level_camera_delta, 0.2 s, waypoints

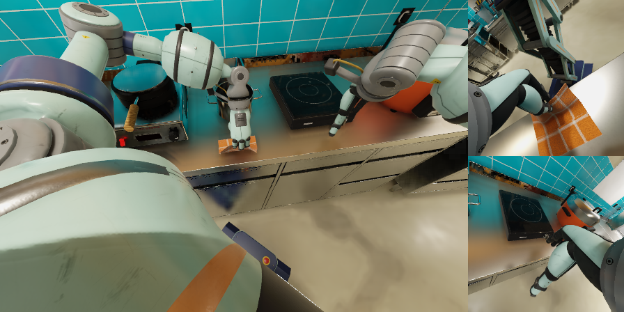R 279 306 330, 0 100 0, 58 0 81, 96, tips 15 -12 123, 21 106 124, 4 106 125, -13 107 122. L 4 461 367, -2 99 15, -15 -15 98, 0, tips 15 -38 125, 22 -52 126, 4 -50 127, -13 -47 122. Camera 1435, -1 82 57, 100 1 0

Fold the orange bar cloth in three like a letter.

R500500500 L498500514485500497500t501489496i499507498m500505498r500500500
